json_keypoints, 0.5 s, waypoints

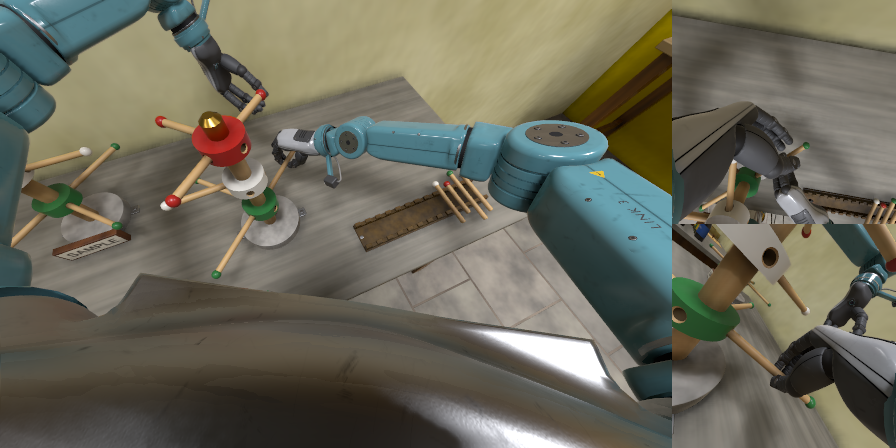R 500 189 116, 12 40 -91, 21 89 42, 8, tips 15 36 124, 22 59 125, 5 59 125. L 583 249 227, -8 -86 -51, -3 -51 86, 20, tips 15 -29 124, 21 -64 126, 4 -65 125. Base. Head 8 65. Camera 131 8 572, 42 6 -91, 14 -99 0
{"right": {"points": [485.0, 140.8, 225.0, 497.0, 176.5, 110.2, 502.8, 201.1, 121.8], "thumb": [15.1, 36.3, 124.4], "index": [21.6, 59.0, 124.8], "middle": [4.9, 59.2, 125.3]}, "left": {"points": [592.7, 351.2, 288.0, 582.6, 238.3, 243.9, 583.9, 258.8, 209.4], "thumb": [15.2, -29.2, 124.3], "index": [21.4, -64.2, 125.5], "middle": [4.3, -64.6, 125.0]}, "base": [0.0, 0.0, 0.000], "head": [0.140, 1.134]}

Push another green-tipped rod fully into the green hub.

{"right": {"points": [485.1, 140.8, 225.3, 498.0, 179.9, 112.2, 502.1, 197.6, 120.5], "thumb": [15.9, 46.6, 121.2], "index": [21.1, 53.4, 122.8], "middle": [5.0, 54.4, 123.3]}, "left": {"points": [619.8, 248.1, 229.3, 598.4, 149.2, 162.0, 602.1, 175.4, 133.6], "thumb": [15.3, -29.3, 124.3], "index": [21.2, -64.0, 125.3], "middle": [4.3, -64.6, 124.9]}, "base": [-0.1, -0.1, 0.000]}
